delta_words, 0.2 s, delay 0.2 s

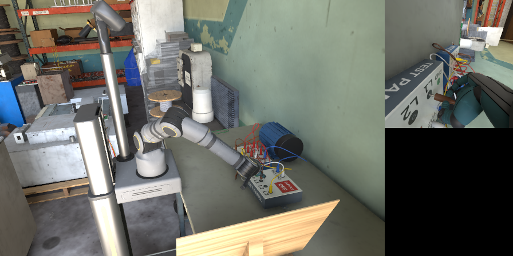R 270 676 984, 71 67 21, -24 -5 97, 2, tips 15 27 90, 17 47 92, 5 38 53. Base. Camera 764, -2 41 91, 100 6 0

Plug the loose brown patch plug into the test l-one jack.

R left 3 down 2 near 1 tipaway 0 close 2t504523487i504480484m500500500 B500500500
